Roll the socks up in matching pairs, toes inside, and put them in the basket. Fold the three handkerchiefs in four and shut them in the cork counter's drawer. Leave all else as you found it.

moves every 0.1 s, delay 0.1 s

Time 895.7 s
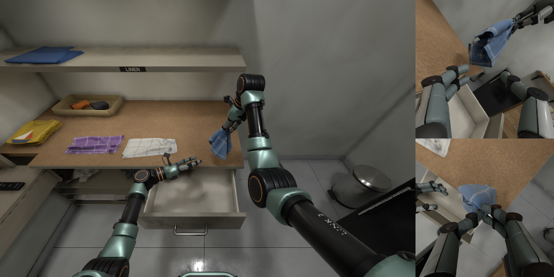C545 R523618384482597518578504562000t500491645i512501647m488502646e541598303 L485650363589505545534427441055t500537645i512465647m488464647e434633258 E500545

R500499498497511504500 L500499497484499492500
R500499498498511504500 L500500498485499492500
R500499497498511504500 L501500498485499491500
R500499498498511503500 L500500498484500491500
R500500498497511503500 L500499498484500491500
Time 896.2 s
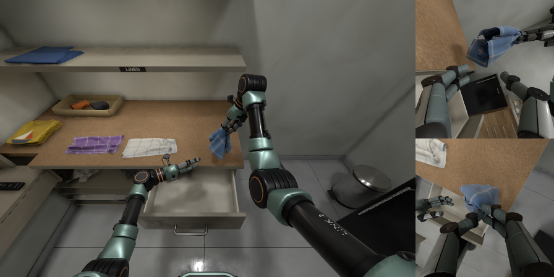C545 R523618383479596517589512543000t500491645i512501647m488502646e541598303 L485650362589504545521408468056t500537645i512465647m488464647e434633257 E500545

R500500498497511504500 L500499498484499491500
R500499497498511504500 L501500497484499492500
R501499497498512503500 L501500497484499492500
R500499497497511503500 L500499498484500491500
R500500498497511504500 L500500499483500491500
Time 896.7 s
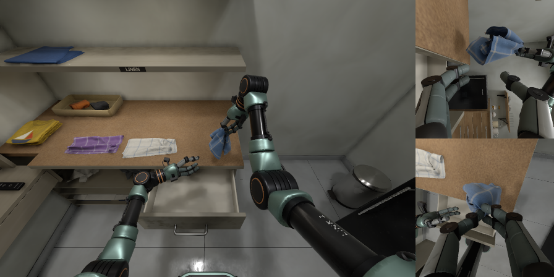C545 R522618382477596517595519525000t500491645i512501647m488502646e542599302 L485651362589504545507400494056t500537645i512465647m488464647e434633257 E500545

R499500498498511504500 L500500500483500492500
R499500497498511504500 L501500500484500492500
R499499497498511504500 L501500499484500492500
R500499497497511503500 L501500499484500492500
R500499497497511503500 L501500499484500492500
